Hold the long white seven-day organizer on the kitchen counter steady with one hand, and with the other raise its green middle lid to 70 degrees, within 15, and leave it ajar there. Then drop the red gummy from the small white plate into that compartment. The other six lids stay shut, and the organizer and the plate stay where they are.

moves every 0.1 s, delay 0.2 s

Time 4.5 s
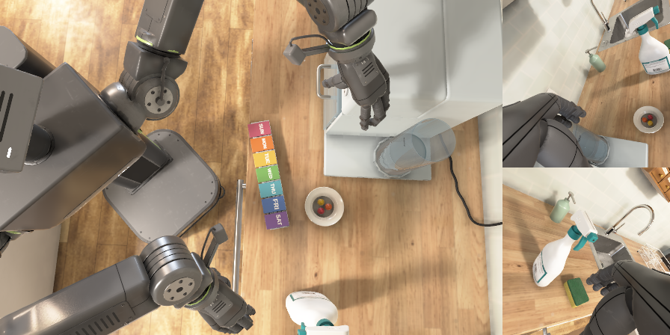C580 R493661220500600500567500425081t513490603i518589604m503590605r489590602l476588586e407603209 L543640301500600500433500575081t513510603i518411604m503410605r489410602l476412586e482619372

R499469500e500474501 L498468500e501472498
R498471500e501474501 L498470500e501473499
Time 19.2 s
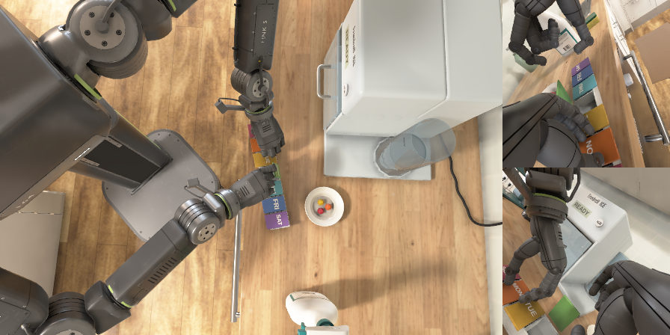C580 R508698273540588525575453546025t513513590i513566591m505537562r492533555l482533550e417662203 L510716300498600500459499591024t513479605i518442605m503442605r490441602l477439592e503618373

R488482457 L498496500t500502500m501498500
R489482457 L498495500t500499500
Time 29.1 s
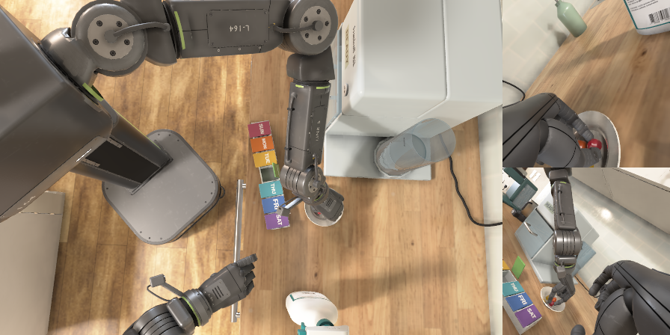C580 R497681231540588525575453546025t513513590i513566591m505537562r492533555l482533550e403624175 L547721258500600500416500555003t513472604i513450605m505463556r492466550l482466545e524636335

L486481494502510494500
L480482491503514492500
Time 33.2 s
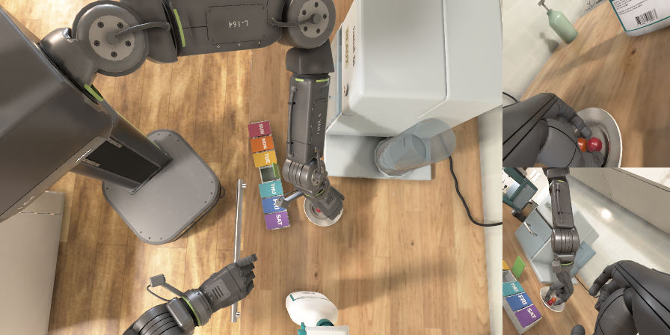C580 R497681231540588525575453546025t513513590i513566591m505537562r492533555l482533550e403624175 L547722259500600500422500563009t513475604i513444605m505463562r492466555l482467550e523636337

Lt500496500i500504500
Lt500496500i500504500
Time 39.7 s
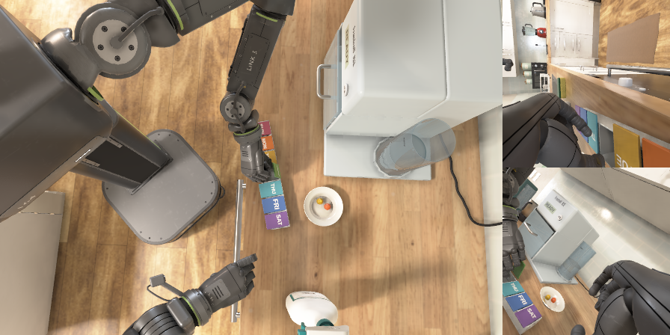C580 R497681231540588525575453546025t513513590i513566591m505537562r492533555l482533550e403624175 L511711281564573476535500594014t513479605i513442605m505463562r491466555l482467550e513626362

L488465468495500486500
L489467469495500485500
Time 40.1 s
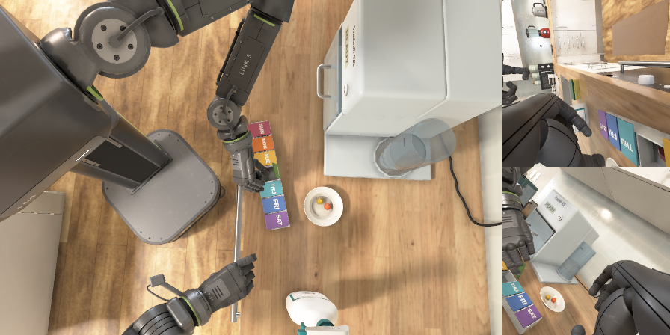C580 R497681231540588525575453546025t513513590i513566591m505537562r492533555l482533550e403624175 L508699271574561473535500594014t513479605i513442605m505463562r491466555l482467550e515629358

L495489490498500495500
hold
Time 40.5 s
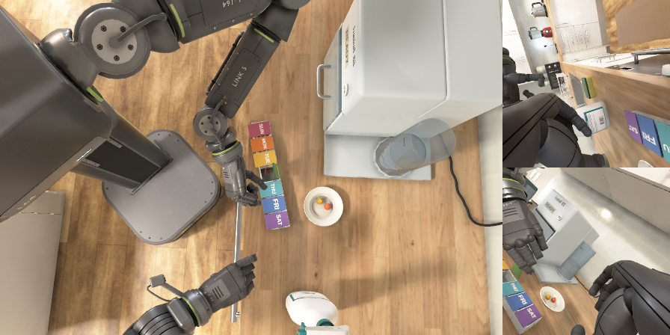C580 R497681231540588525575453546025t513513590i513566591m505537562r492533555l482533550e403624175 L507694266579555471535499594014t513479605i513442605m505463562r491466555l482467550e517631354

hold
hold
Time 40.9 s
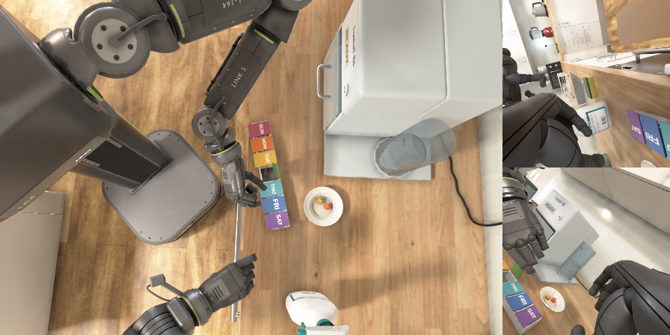C580 R497681231540588525575453546025t513513590i513566591m505537562r492533555l482533550e403624175 L507694266579555471535500594014t513479605i513442605m505463562r491466555l482467550e517631354

hold
hold
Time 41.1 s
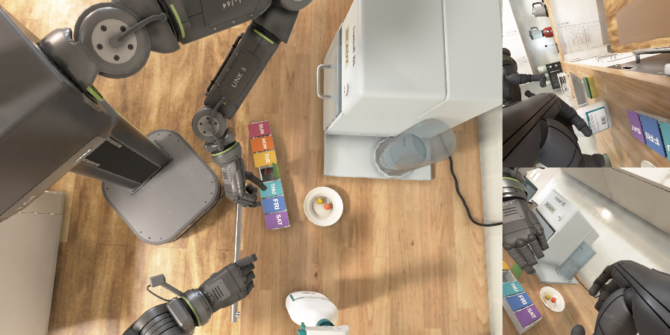C580 R497681231540588525575453546025t513513590i513566591m505537562r492533555l482533550e403624175 L507694266579555471535500594014t513479605i513442605m505463562r491466555l482467550e517631354

hold
hold
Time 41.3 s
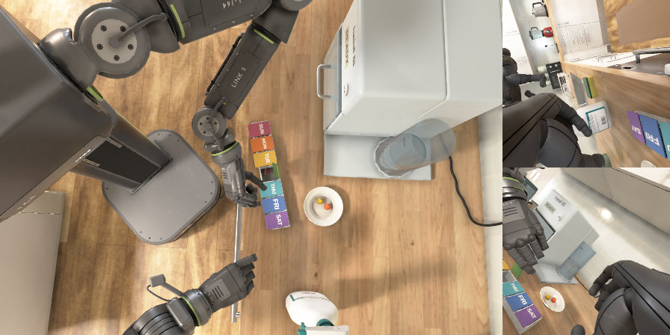C580 R497681231540588525575453546025t513513590i513566591m505537562r492533555l482533550e403624175 L507694266579555471535500594014t513479605i513442605m505463562r491466555l482467550e517631354

done
